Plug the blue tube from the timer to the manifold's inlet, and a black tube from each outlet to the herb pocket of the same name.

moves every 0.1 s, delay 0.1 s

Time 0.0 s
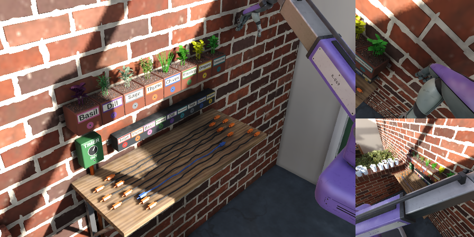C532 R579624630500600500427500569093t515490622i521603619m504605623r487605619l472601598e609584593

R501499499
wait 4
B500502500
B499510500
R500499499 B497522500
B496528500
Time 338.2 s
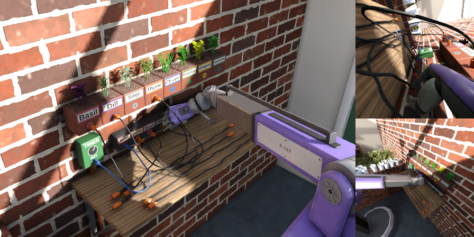C532 R490699548451578537424483437008t515528622i516566623m507536584r491531577l482532569e543658527

R516474495m500500502
R524466497500502500500
R536461503501505500500
R545460510501509500500
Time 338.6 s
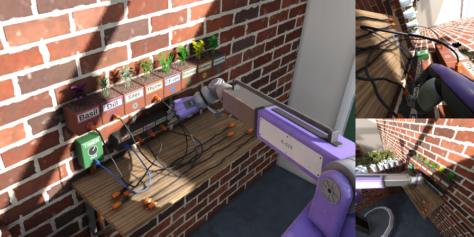C532 R496689547451579538424483438007t515529622i515566623m506536587r491532578l481533570e548651525

R552464516502514499500
R553471519504519498500l501500500
R550481520505524496500
R545490520506527495500
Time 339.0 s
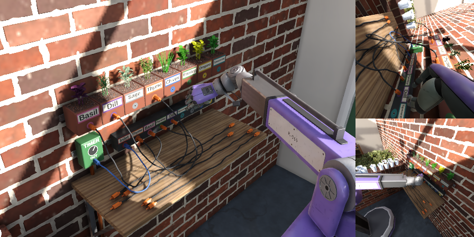C532 R516677554461578550412486454007t515529622i515566623m506536587r491532578l482533570e563639521

R540498522507529495500
R536503524507529495500
R534508524507529495500
R532511524507529494500
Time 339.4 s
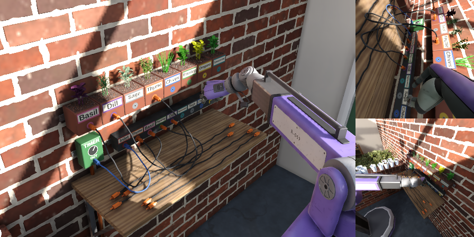C532 R532676563488575565401494488007t515529622i515566623m506536587r491532578l482533570e571636513

R531513524508530494500
R529515524508529494500
R528518524507529494500
R526520523507527494500
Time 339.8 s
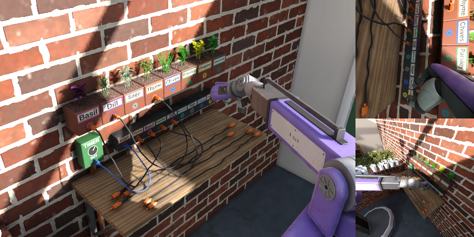C532 R544681571516570570402500522007t515529622i515566623m506536587r491532578l482533570e570641509

R524522521507525495500
R521524519506522496500
R518529517505520496500
R515532516505517496500
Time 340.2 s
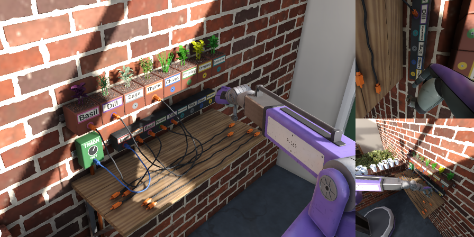C532 R556690581545562564417503555007t515529622i515566623m506536587r491532578l482533570e565650511

R511532511504512497500
R507530507503508498500
R503525503501504499500
R501520501
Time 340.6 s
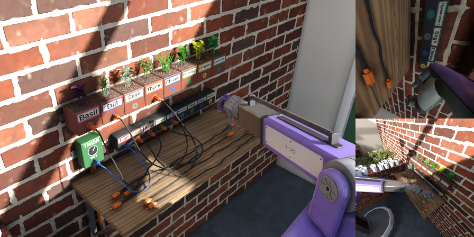C532 R561702584557557559426503568007t515529622i515566623m506536587r491532578l482533570e562662514

R500512500
hold
hold
R500499499
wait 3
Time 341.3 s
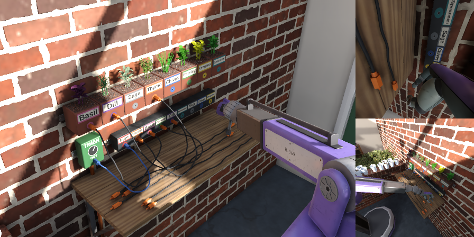C532 R561706585557557559427503568007t515529622i515566623m506536587r491532578l482533570e561666515

R501515499500502500500
R501529499500504500500
R501533499500504500500
R500524499
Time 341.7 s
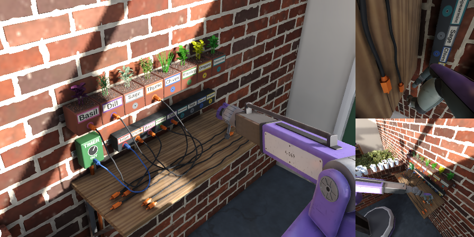C532 R561713584559557557429504570007t515529622i515566623m506536587r491532578l482533570e560671515

R500516499
R500510499
R500506499
R501503499
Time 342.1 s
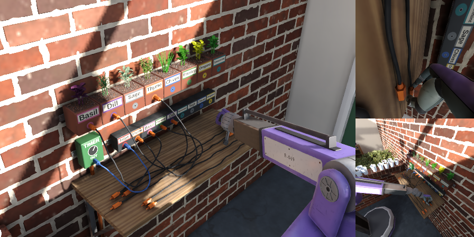C532 R561719584560557556430503571007t515529622i515566623m506536587r491532578l482533570e559678516

hold
R501500500
Rt500503500
Rt500505500i500498500
hold
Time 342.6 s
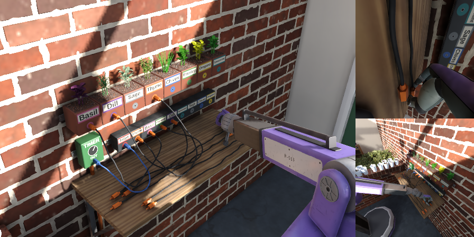C532 R561720584559557556430503571006t515530622i515566623m506536587r491532578l482533570e559678516

Rt500505500
Rt500504500i500496500
Rt501504500i501495499
Rt501504500
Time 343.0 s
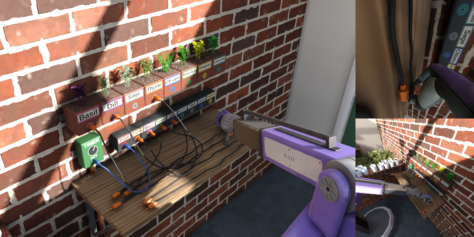C532 R561720584560557556430503571000t515535622i515564623m506536587r491532578l482533570e559678516

Rt501507497i501493499m500500499r500499498
Rt502514494i502486497m500498496r500499496l501499496
Rt502515493i502484496
R500498499t501507497i501491498m500498496r500499496l502499496
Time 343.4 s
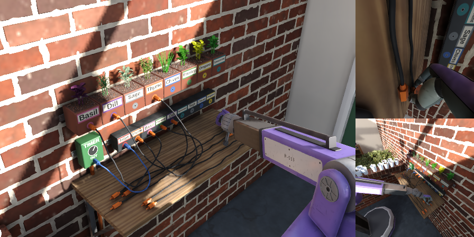C532 R561720584560557556430504571000t515537622i516562622m506535585r492531577l482532568e559678516

R500495499t501508497m500498496r500499496l502499496
R500492500m500498496r500499496
R500489500i501493499m500499496r500499496l501499496
R501490499m500499496r500499496l501499496
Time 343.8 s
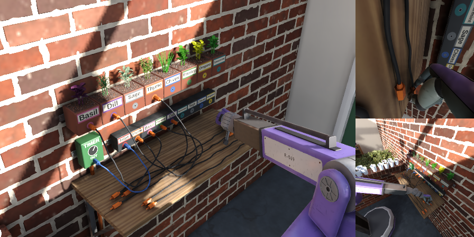C532 R561718584560557556430504571000t515536622i516561622m506533580r492530573l484531563e559677516

Rt500509497i501492498m500499496r500499496
Rt500510497m500499496r500499496l500500497
R500499500m500499496r500499496
hold
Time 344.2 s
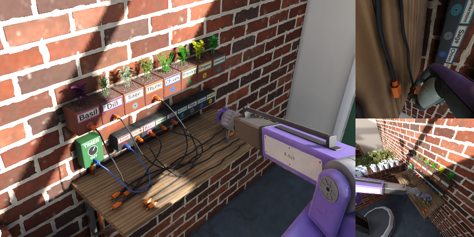C532 R561716584560557556430504571000t515537622i516562622m507532576r492529569l484530559e560675515

Rt501509497i502491498m500500497r500500496l500501499
hold
hold
R494499493t501513495i501486497m500501498r500500497
R487499486t501514494i501485496m500501498
